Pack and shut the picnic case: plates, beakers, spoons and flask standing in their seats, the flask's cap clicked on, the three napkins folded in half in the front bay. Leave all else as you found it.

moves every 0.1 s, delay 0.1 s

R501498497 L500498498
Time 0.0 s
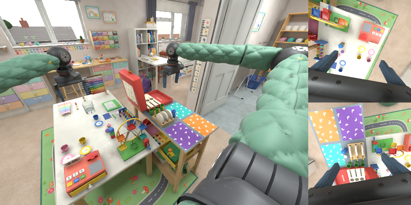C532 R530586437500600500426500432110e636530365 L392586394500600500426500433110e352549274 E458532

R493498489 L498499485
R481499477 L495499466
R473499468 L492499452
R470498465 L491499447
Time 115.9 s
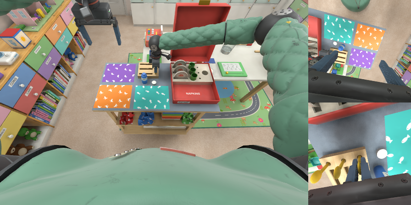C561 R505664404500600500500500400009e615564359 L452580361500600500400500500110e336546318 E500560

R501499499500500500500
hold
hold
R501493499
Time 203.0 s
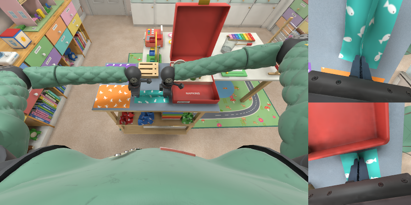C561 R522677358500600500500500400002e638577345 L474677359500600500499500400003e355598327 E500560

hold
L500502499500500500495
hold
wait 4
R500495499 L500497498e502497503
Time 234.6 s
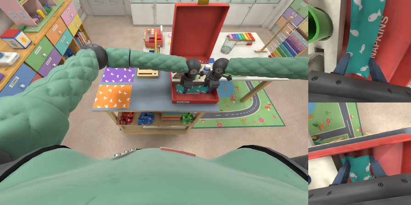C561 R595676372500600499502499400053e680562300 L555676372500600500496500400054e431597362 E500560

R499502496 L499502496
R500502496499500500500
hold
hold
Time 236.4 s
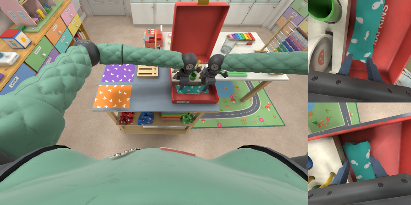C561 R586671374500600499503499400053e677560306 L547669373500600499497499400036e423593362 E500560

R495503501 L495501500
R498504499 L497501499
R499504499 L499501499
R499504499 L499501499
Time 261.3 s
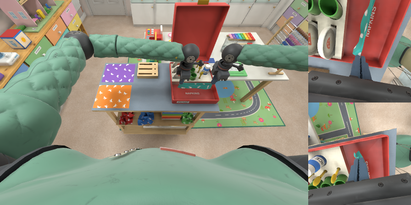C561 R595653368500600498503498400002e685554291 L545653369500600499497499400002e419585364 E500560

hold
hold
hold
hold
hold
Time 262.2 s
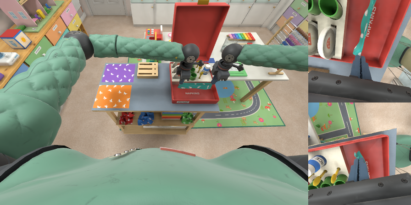C561 R595653368500600498503498400002e685554291 L545653369500600499497499400002e419585364 E500560

hold
hold
hold
hold
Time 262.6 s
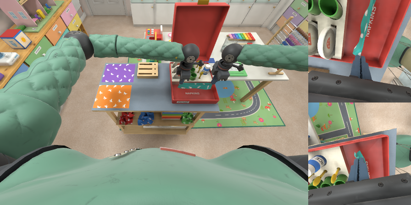C561 R595653368500600498503498400002e685554291 L545653369500600499497499400002e419585364 E500560

hold
hold
hold
hold
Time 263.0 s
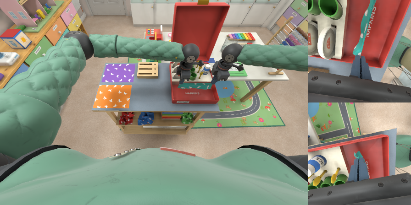C561 R595653368500600498503498400002e685554291 L545653369500600499497499400002e419585364 E500560

hold
hold
hold
hold
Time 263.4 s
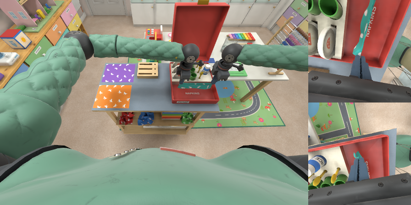C561 R595653368500600498503498400002e685554291 L545653369500600499497499400002e419585364 E500560

hold
hold
hold
hold
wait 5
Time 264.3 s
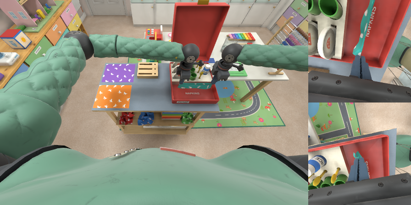C561 R595653368500600498503498400002e685554291 L545653369500600499497499400002e419585364 E500560

hold
hold
hold
hold
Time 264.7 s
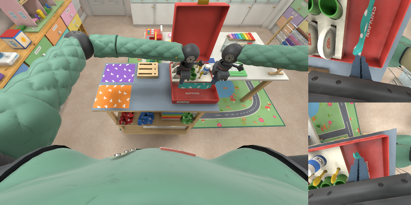C561 R595653368500600498503498400002e685554291 L545653369500600499497499400002e419585364 E500560

hold
hold
hold
hold
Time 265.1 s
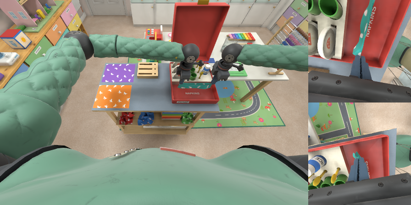C561 R595653368500600498503498400002e685554291 L545653369500600499497499400002e419585364 E500560

hold
hold
hold
hold
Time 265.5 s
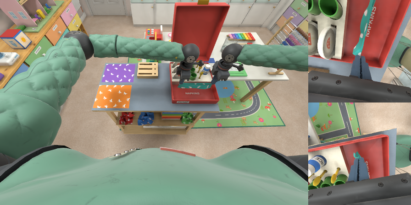C561 R595653368500600498503498400002e685554291 L545653369500600499497499400002e419585364 E500560

hold
hold
hold
hold
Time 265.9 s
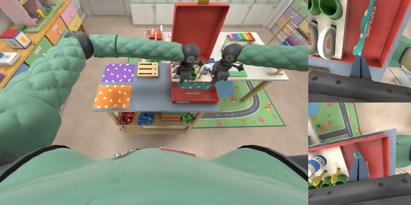C561 R595653368500600498503498400002e685554291 L545653369500600499497499400002e419585364 E500560

hold
hold
hold
hold
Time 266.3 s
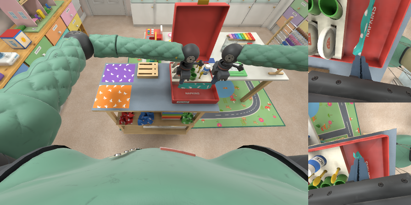C561 R595653368500600498503498400002e685554291 L545653369500600499497499400002e419585364 E500560

hold
hold
hold
hold
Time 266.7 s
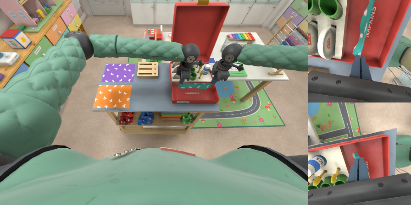C561 R595653368500600498503498400002e685554291 L545653369500600499497499400002e419585364 E500560

hold
hold
hold
hold
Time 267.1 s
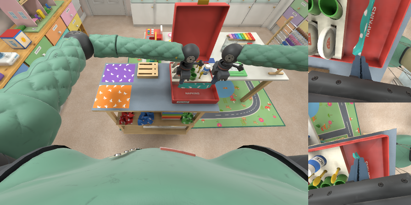C561 R595653368500600498503498400002e685554291 L545653369500600499497499400002e419585364 E500560

hold
hold
hold
hold
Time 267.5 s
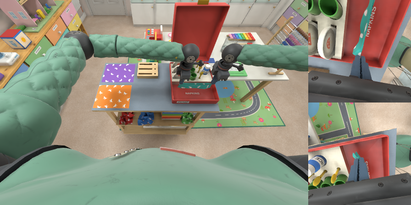C561 R595653368500600498503498400002e685554291 L545653369500600499497499400002e419585364 E500560

hold
hold
hold
hold
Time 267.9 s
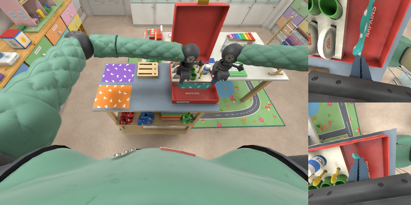C561 R595653368500600498503498400002e685554291 L545653369500600499497499400002e419585364 E500560

hold
hold
hold
hold
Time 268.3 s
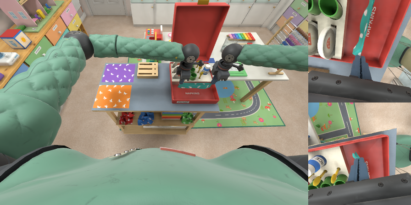C561 R595653368500600498503498400002e685554291 L545653369500600499497499400002e419585364 E500560

hold
hold
R500498499 L498499499
L497499499
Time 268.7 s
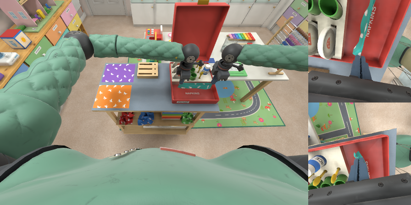C561 R595653368500600498503498400002e685554291 L545653369500600499497499400002e419585364 E500560

R501498499 L497499499
L497498499
R501498499 L497498499
R501498499 L497498499
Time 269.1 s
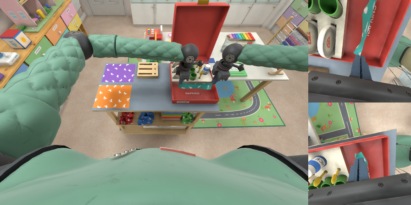C561 R596653368500600498503498400002e685554291 L544653369500600499497499400002e418585364 E500560

L497499499
R501499499 L497499499
hold
hold
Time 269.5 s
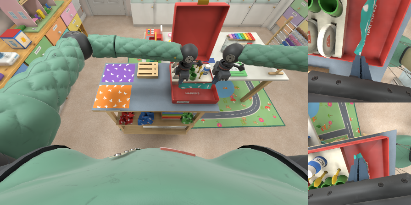C561 R597653368500600498503498400002e685554291 L543653369500600499497499400002e418584363 E500560

R499498499
hold
hold
hold
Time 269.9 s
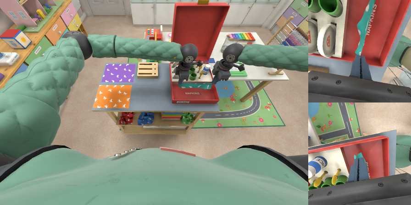C561 R596653368500600498503498400002e685554290 L543653369500600499497499400002e417585363 E500560

hold
hold
hold
hold
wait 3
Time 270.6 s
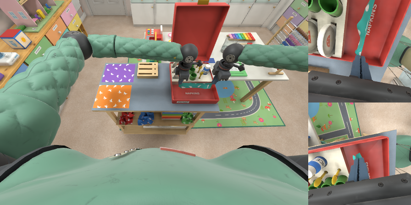C561 R596653368500600498503498400002e685554290 L543653369500600499497499400002e417585363 E500560

R498497499 L500497499
R496495499 L502495499
R495494499 L503495499
R495495499 L504495499
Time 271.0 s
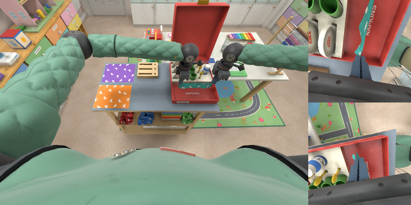C561 R596652368500600498503498400002e685554291 L544652369500600499497499400002e418584364 E500560

R495495499 L504495499
R495495499 L504495499
R495495499 L503495499
R495495499 L503495499
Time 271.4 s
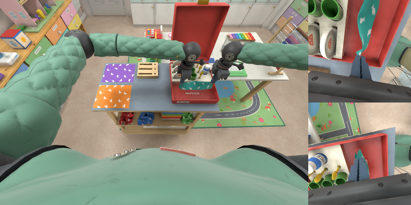C561 R594651368500600499503499400002e685553292 L546651369500600499497499400002e420584364 E500560

hold
hold
hold
L499498499
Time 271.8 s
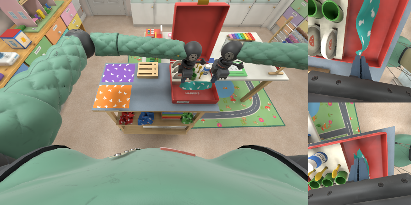C561 R593650368500600499503498400002e684553292 L547650369500600499497499400002e421583364 E500560

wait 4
R495493499 L495494499
R490488498501501500500 L490488498500499500500
R484484497501502500500 L485483497500498500500
R479482497501503500500 L480482496500498500500
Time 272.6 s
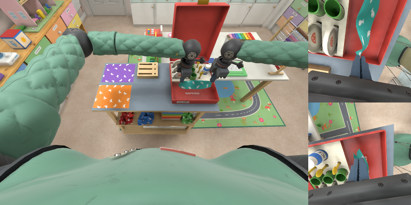C561 R591647368500600499502499400002e684553293 L544647369500600499498499400002e419582364 E500560

R472486497e490495522 L472485497
R464492496 L465491496
R458496496 L459496496
R455498495 L455498495
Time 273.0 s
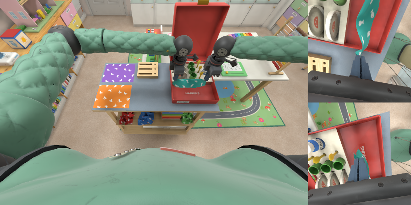C561 R578643367500600500499500400002e680551300 L532642367500600499499499400002e408579363 E500560

R453498495e475502539 L453498495
R454498494e472501539 L454498495
R454498494e472501538 L454499495
R454499494 L453499494
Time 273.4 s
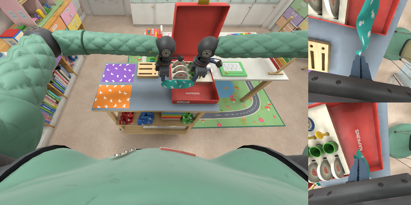C561 R559642365500600500499500400002e671551315 L513642366500600499499499400002e390577357 E500560

R453499495 L453499494
R453499495 L453498495
R455500495e465505534 L455500495e462493478
R458502495e466504531 L457502495e464495477
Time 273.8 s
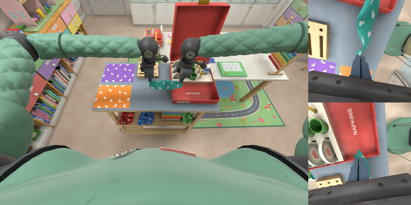C561 R540642363500600500499500400002e659553330 L494642364500600499499499400002e372576347 E500560

R467506496 L466506496
R475511497 L475511497
R482516497 L482515497
R486519498 L485519498
